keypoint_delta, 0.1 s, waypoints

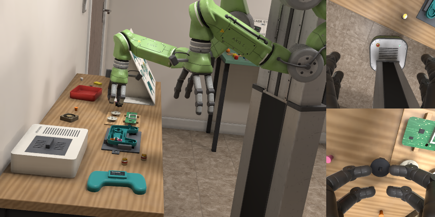R -136 542 1725, -8 100 -1, 21 1 -98, 24, tips 18 -20 131, 18 20 130, -18 16 129, -18 -16 129. L 126 364 1251, 0 100 0, -39 0 92, 126, tips 18 74 147, 18 -74 147, -18 -74 147, -18 74 147. Base. Camera 1380, 3 30 95, 99 -11 0

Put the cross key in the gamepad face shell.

R495482478495499477504499512t500503499i500496499m500500500r500500500 L500500500499500500499500500 B499500500
